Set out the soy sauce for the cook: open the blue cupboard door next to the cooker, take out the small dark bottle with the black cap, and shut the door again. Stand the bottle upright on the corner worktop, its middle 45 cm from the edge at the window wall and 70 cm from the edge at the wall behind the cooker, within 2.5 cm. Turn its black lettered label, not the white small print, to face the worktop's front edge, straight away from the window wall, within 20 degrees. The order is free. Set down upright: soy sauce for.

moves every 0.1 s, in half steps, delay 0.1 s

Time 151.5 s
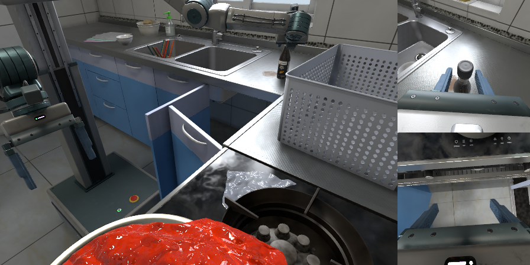C533 R424582345530590468435495424110e343570415 L587568520516550585598500482048e494529505

L464476424500520508500
L451482413499532512500
L441496417499540514500
L436506424499546516500
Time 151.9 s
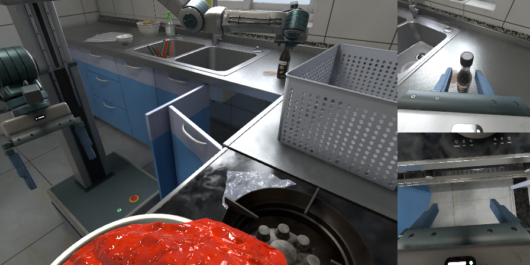C533 R424583345530590468435495424110e343570415 L583565508523551583596504471048e487538503

L435516436499548518500
L435522442501550518460
L435526446501550518460
L433528448499550518460
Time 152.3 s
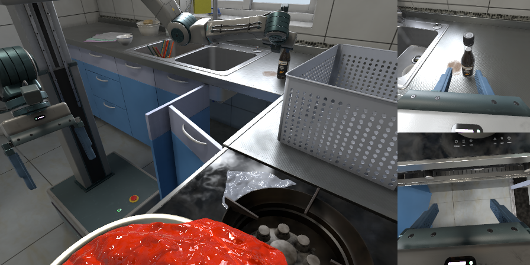C533 R423582345530590468435495424110e343570415 L574567499537554576586511450048e478547505

L433530450499550518500
L431530450497552518465
L429528452497552518500
L427528450497552518500
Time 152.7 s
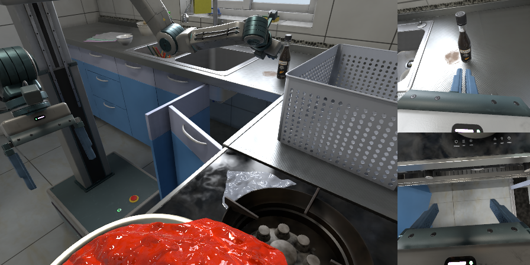C533 R423582345530590468435495424110e343570415 L563573490552560561565519427006e462558510

L423526448497550518500
L421526446497550516500
L415522441495550516500
L413520441495550516500
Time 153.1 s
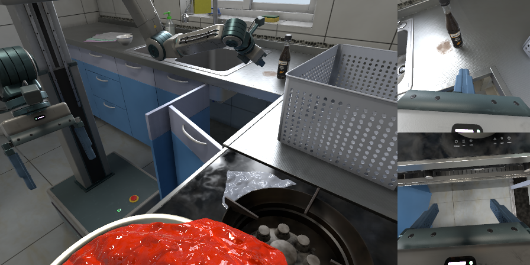C533 R423582345530590468435495424110e343570415 L553577483560565547544522413000e453563513

L409518437495550518500
L405516435495550518500
L404514433493552518500
L402512430493552516500
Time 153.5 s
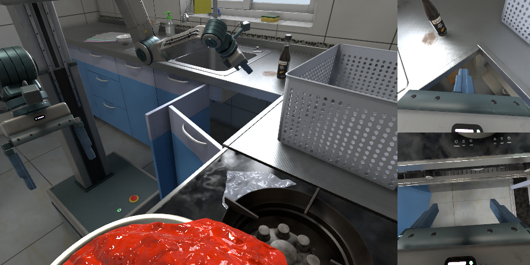C533 R423582345530590468435495424110e343570415 L540580473564572529517523404000e440567514

L400510428493552516500
L398512428493550516500
L398512428493550516500
L400514430495550516500
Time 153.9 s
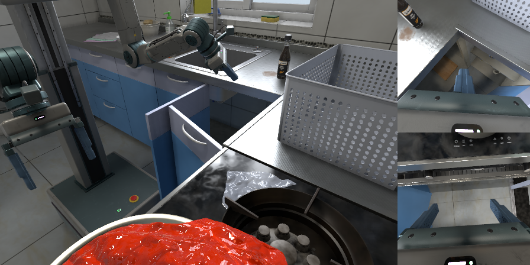C533 R423582345530590468435495424110e343570415 L525582462562578509489520403000e426570513

L402514432495552516500
L403516435495552516500
L405520439497552516500
L411522441497552516500
